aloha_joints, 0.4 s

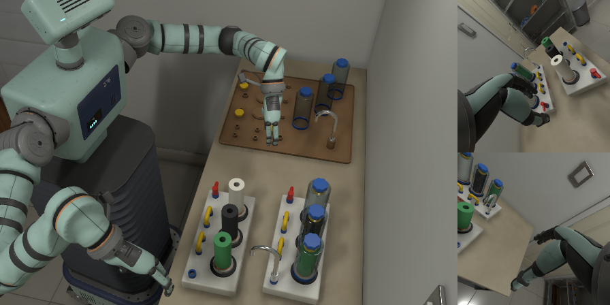R joints 38 74 10 110 114 -123 68, 471 -404 1127, 0 0 -100, 100 0 0, 81, tips 13 -10 103, 18 89 104, 3 90 105. L joints 70 51 -37 95 112 -91 17, 542 122 1045, 1 0 -100, -48 88 0, 46, tips 13 -10 105, 18 -68 106, 3 -69 105. Torso joints 242. Base. Camera 764 -700 1906, -26 62 -74, 93 38 0
[1.214, 0.890, -0.641, 1.666, 1.955, -1.596, 0.304, 0.57, 0.013, -0.010, 0.105, 0.018, -0.068, 0.106, 0.003, -0.069, 0.105, 0.671, 1.292, 0.175, 1.914, 1.987, -2.146, 1.193, 1.00, 0.013, -0.010, 0.103, 0.018, 0.089, 0.104, 0.003, 0.090, 0.105, 0.242, 0.000, 0.000, 0.000]

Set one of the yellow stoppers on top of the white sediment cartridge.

[1.043, 1.083, -0.493, 1.696, 2.152, -1.654, 0.089, 0.57, 0.013, -0.010, 0.105, 0.018, -0.068, 0.106, 0.003, -0.069, 0.105, 0.669, 1.289, 0.173, 1.914, 1.982, -2.145, 1.192, 1.00, 0.013, -0.010, 0.103, 0.018, 0.089, 0.104, 0.003, 0.090, 0.105, 0.243, 0.000, 0.000, 0.000]
